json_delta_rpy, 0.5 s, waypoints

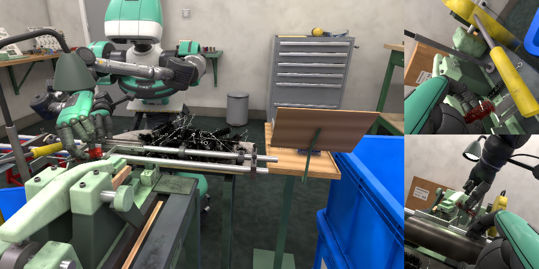R 638 14 765, 60 37 -71, 78 -7 63, 42, tips 16 20 124, 24 73 125, 7 79 125, -10 41 61, -21 40 55. L 791 49 815, 3 33 -94, -99 11 0, 19, tips 15 -31 124, 23 -65 125, 7 -65 125, -10 -40 59, -21 -40 53. Base. Camera 1318 376 1092, -92 -10 -39, -10 99 -1

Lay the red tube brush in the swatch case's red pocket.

{"right": {"position": {"x": 1.6, "y": -1.1, "z": -3.5}, "rotation": {"roll": 0.0, "pitch": 0.7, "yaw": -0.3}, "grip": 0.28, "thumb": {"thumb_x": 0.6, "thumb_y": 5.8, "thumb_z": -0.8}, "index": {"index_x": -0.6, "index_y": -2.4, "index_z": -0.7}, "middle": {"middle_x": -0.6, "middle_y": -2.7, "middle_z": -0.1}, "ring": {"ring_x": -0.1, "ring_y": 0.1, "ring_z": 0.1}, "little": {"little_x": 0.3, "little_y": 0.0, "little_z": 0.0}}, "left": {"position": {"x": -63.7, "y": 86.3, "z": 40.2}, "rotation": {"roll": 0.9, "pitch": 0.1, "yaw": -0.1}, "grip": 0.04, "thumb": {"thumb_x": 0.9, "thumb_y": -9.3, "thumb_z": -2.4}, "index": {"index_x": 0.1, "index_y": 6.0, "index_z": -1.0}, "middle": {"middle_x": -1.0, "middle_y": 5.0, "middle_z": -1.0}, "ring": {"ring_x": -0.8, "ring_y": -2.1, "ring_z": -2.5}, "little": {"little_x": -0.1, "little_y": -1.2, "little_z": -2.3}}, "base": {"forward": 0.0, "left": 0.1, "turn_left": 0.0}}
